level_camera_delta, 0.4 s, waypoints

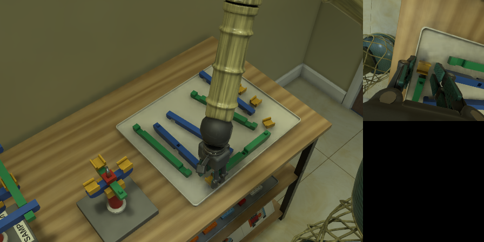R 89 1086 670, 0 100 0, -65 0 76, 46. Base. Camera 1147, 0 78 63, 100 0 0

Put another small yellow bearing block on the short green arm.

R499523502501501500500
